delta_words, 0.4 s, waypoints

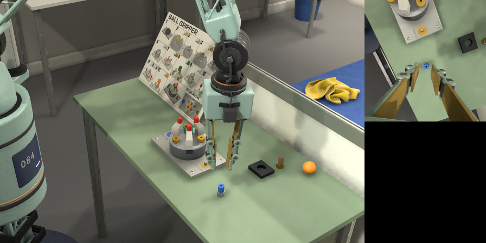R 117 812 1041, -2 100 2, 100 2 7, 34. Base. Camera 1693, 1 55 84, 100 -1 0

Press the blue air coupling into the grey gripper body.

R right 4 down 48 near 9 tipnear 1 tipright 1 open 1 B500500500
